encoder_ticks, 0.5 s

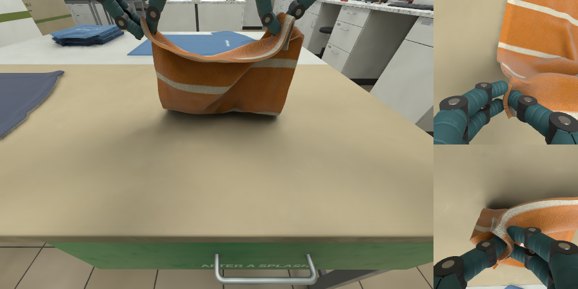R joints 98 50 -77 100 86 -82 -19, 500 -96 404, 24 0 -97, -1 100 0, 0, tips 0 -7 145, 12 9 146, -12 9 146. L joints 108 53 -91 103 -88 72 -13, 495 108 402, 24 0 -97, 9 -100 3, 0, tips 0 10 147, 12 -5 148, -12 -8 149. Torso joints 486. Base. Head 0 43. Camera 191 0 439, 73 0 -68, 0 -100 0
3160,2617,1170,3189,3024,1111,1833,0,0,-7,145,12,9,146,-12,9,146,3271,2655,1009,3216,1050,2868,1900,0,0,10,147,12,-5,148,-12,-8,149,486,0,0,2048,2047,2536

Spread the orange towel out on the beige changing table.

3116,2627,1159,3274,3018,1119,1900,0,0,17,131,12,-8,138,-12,-9,138,3235,2668,996,3301,1035,2852,1956,0,0,-18,131,12,17,136,-12,17,136,486,0,0,2048,2047,2536
